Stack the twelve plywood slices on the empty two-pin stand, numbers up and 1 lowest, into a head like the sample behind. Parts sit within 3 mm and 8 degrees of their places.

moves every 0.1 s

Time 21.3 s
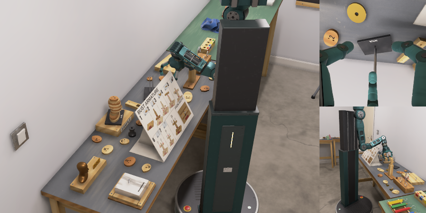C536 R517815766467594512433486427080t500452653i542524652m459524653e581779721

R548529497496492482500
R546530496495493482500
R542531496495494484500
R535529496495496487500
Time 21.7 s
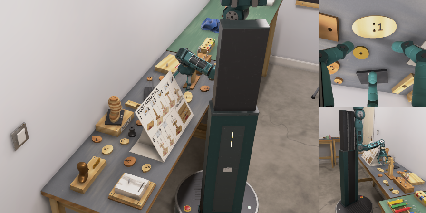C536 R536827764490599503439497421080t500452653i542524652m459524653e589779718

R525522497497497491500
R516515498498498494500
R507508499
hold
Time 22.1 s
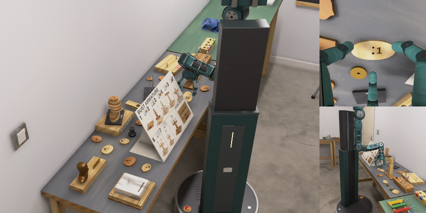C536 R544834763499600500442499419080t500452653i542524652m459524653e592779717

R500500500500500499500
hold
hold
R499508499
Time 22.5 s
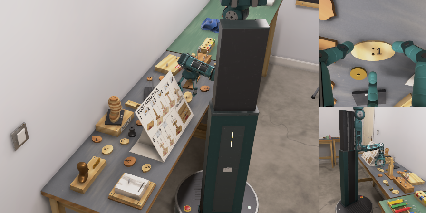C536 R544834763500600500442500419080t500452653i542524652m459524653e591779717

R498516498
R498521498
R499521499501500501500t500503500i498499500m503498500
R500518500i496498500m504498499
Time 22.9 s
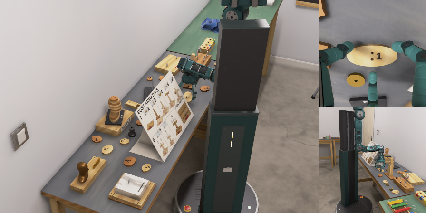C536 R544842762500600500442500419079t500452653i541524652m459524653e591779717

R500513500t500507499i491495499m509495498
R500506500t500502500i499499500m502499500
Rm498501500
Rt500501500i499499500m502499500
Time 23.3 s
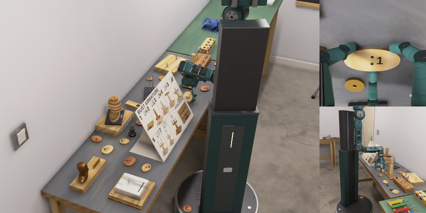C536 R544845762499600500442500419070t500456652i537522652m462522652e591779717

R500501500t500506499i492496499m508495499
Rt500511498i487492497m514492497
Rt500511498i486492497m515491497
R500500500m515491496
R500495500
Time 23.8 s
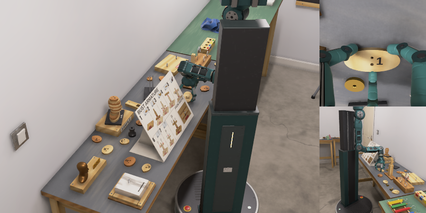C536 R544845762499600500442500419064t500460652i534519652m463521652e591779717

R500490500i489494497m515491496
R500484500
R500482500
R500484500
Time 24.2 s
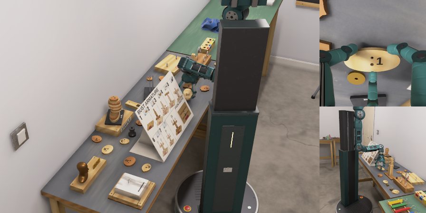C536 R544839762499600500442500419064t500460652i534519652m463521652e592779717

R501489500
R500494500
Ri489495497
Ri488495497
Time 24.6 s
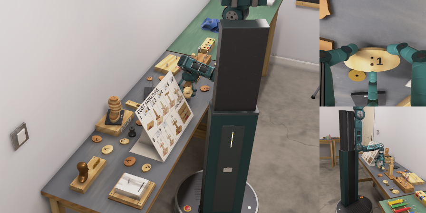C536 R544837762500600500442500419064t500460652i534519652m463521652e592779717

Ri488495497
R500498501500501500500i488495497
R499491502501503501500i488496497
R498483503502506504500i488496497
R495480505505514508500i488496497
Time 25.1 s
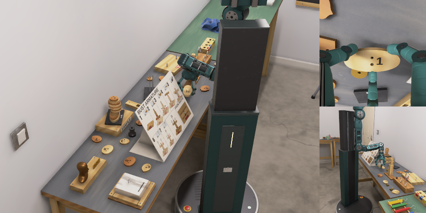C536 R543833763497600502438500421064t500460652i534519652m463521652e592779717

R493483508507521512500i488496497
R490491509507526515500i488496497
R489498510505528517500i488496497
R488502510503529518500i488497497
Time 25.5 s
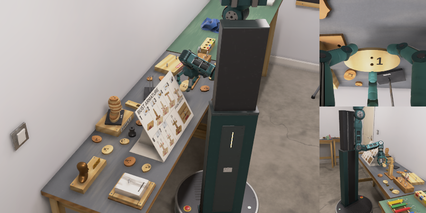C536 R539829767480597514416491446064t500460652i534519652m463521652e592779716

R488503509502530518500i488497497
R487504508499530518500i488497497
R486503507497529518500i488497497
R485502507495529518500i488497497
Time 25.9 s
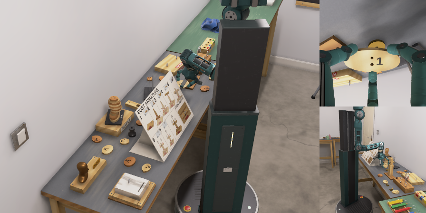C536 R533830771464590526407468485064t500460652i534519652m463521652e592779716

R484500506494529518500i488497497
R484498505492529518500i488497497
R484497504490528517500i488498497
R484495503489528517500i488498497
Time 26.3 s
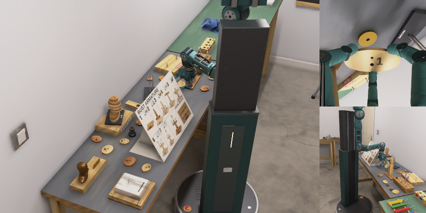C536 R526829773455583533420446526064t500460652i534519652m463521652e590779718

R483493502488527516500i488498497
R482490501486527516500i488498497
R482487500484527515500i488498497
R482485498483527514500i488498497
